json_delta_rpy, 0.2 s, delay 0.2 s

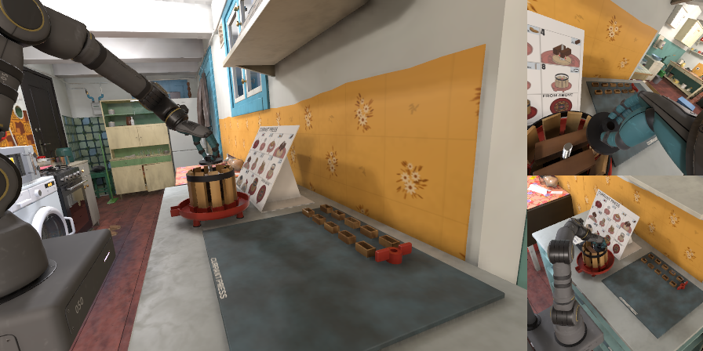R 431 286 202, 26 22 -94, 66 -75 0, 21, tips 12 22 104, 18 56 105, 4 56 105. Base. Camera 356 -454 282, 29 93 -20, 95 -31 -8

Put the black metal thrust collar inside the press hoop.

{"arm": {"position": {"x": -0.2, "y": -0.4, "z": 0.3}, "grip": 0.09}, "base": {"forward": -0.1, "left": 21.7, "turn_left": 0.1}}
